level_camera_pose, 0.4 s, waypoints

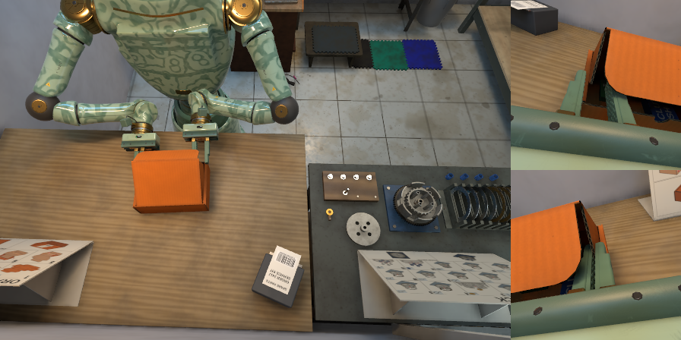R -386 891 404, 3 15 -99, -100 1 -3, 2. L -187 886 437, 4 17 -98, -100 0 -4, 26. Base. Camera 984, -1 91 41, 100 1 0
R403723351503515401400501497002 L453722359504517402400500496026 B500500500

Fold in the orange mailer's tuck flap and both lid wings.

R403723351502516401400500498000 L467711359503557418400509503029
